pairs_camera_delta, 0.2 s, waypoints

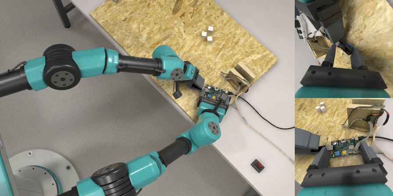R 262 -2 1302, 30 -65 70, 94 31 -11, 85. L 191 -59 1314, 67 44 60, -67 1 74, 43. Camera 1267, 0 -33 -95

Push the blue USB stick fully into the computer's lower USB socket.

R: position x=-5 y=-2 z=+2 rotation rx=+0.1 ry=-0.7 rz=-0.8 grip=-9 | L: position x=+4 y=+2 z=-1 rotation rx=-0.1 ry=+0.5 rz=-0.2 grip=-1
